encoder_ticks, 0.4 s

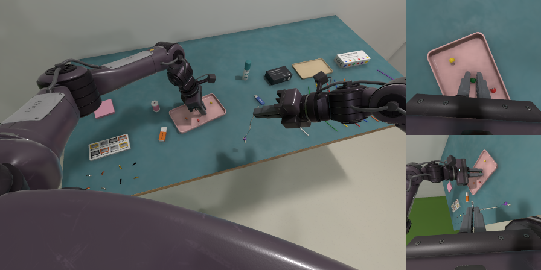R joints 62 50 -69 106 -49 9 -46, 498 -21 1019, 13 77 -63, 16 -64 -75, 3. L joints 63 32 -78 55 -61 0 -144, 607 177 819, 12 -34 -93, -94 -33 0, 11. Torso joints 780. Camera 122 21 1475, 49 16 -86, 31 -95 0
2754,2622,1266,3256,1486,2149,1522,3,2770,2408,1158,2676,1351,2052,411,11,780

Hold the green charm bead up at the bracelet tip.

2754,2622,1266,3257,1486,2149,1523,0,2775,2419,1163,2698,1340,2046,425,9,780
